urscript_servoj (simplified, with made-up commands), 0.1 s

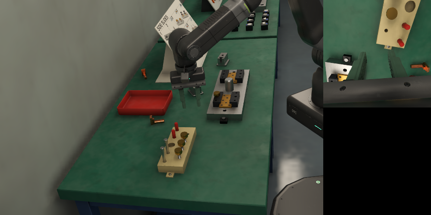R joints 5 37 81 0 63 108, 566 -112 140, -1 0 -100, 92 -38 -1, 38. Torso joints 472. Base. Camera 1015 976 830, -26 -82 -51, -91 38 -15
servoj([0.0884, 0.6466, 1.4092, -0.0060, 1.0917, 1.8786])
rq_move(166)
set_torso([0.472])
set_base([0.000, 0.000, 0.0000])

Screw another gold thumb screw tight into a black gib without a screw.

servoj([0.0296, 0.7226, 1.3186, -0.0036, 1.0976, 1.5960])
set_base([0.000, 0.000, 0.0001])
